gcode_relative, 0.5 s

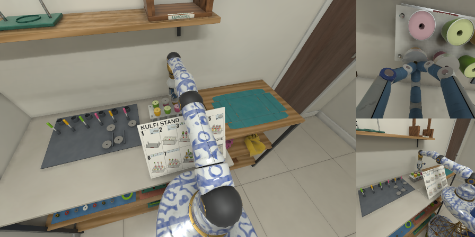R 718 -13 133, 1 0 -100, 34 94 0, 1, tips 0 -7 148, 9 5 147, -7 5 148. Base. Head -14 50. Camera 15 133 764, 62 -15 -77, -23 -97 0

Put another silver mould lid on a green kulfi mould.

G91 G1 X-22.0 Y41.3 Z13.3 A0.1 B0.2 C-6.2 S55.1
M100 (thumb) 0.0 -27.9 0.2
M100 (index) 24.7 14.6 -0.5
M100 (middle) -24.2 14.3 -0.1
